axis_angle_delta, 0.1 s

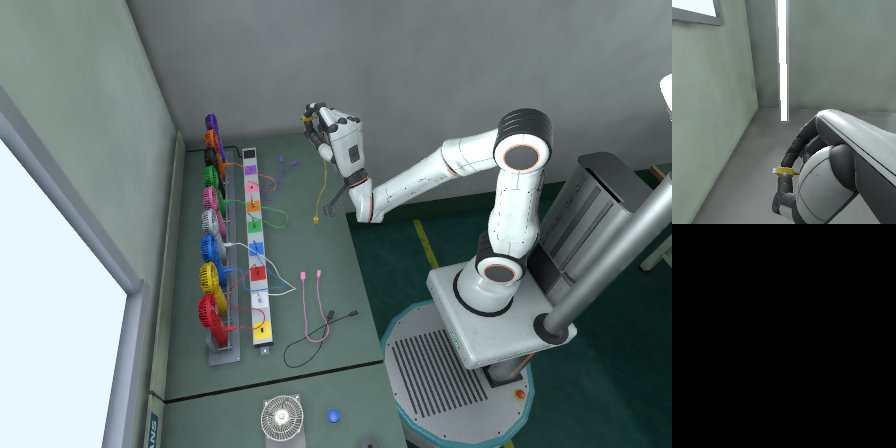R 479 -393 519, 51 -84 17, -18 9 98, 0, tips 22 54 153, 26 82 157, 9 64 89, -14 61 79, -32 60 72. Base. Camera 615 476 1137, -15 -62 -77, -97 25 -1

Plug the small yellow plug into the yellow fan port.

position: 0.1 0.2 -0.4; rotation: 0.97 0.23 -0.08 0.1; thumb: 0.1 0.6 -0.2; index: 0.1 -0.7 -0.3; middle: 0.0 0.0 0.0; ring: 0.0 0.0 0.0; little: 0.1 0.0 0.0
base: 0.0 0.0 0.0
